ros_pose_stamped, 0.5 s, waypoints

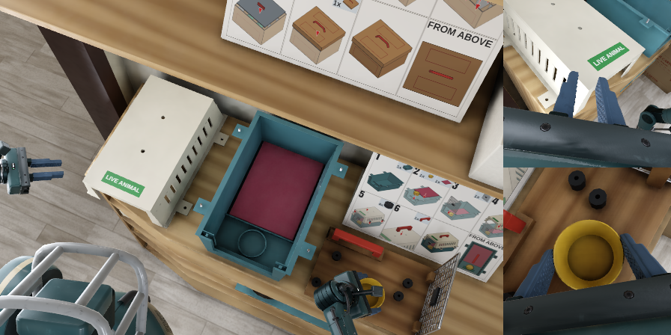R 427 -474 904, 40 -50 -77, -76 -65 2, 82. L 367 394 1061, 58 -67 -46, -76 -65 0, 24. Base. Camera 85 -285 2248, 38 17 -91, 40 -92 0
right_pose: {position: {x: 0.4267, y: -0.4740, z: 0.9039}, orientation: {x: 0.854, y: -0.394, z: 0.305, w: 0.150}}
right_gripper: {position: 0.0816}
left_pose: {position: {x: 0.3670, y: 0.3936, z: 1.0615}, orientation: {x: 0.777, y: -0.357, z: 0.471, w: 0.215}}
left_gripper: {position: 0.0238}
base: {forward: 0.0000, left: 0.0000, turn_left: 0.000}

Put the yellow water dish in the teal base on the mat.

right_pose: {position: {x: 0.4278, y: -0.4600, z: 0.9614}, orientation: {x: 0.864, y: -0.372, z: 0.309, w: 0.142}}
right_gripper: {position: 0.0790}
base: {forward: -0.0002, left: 0.0002, turn_left: 0.000}
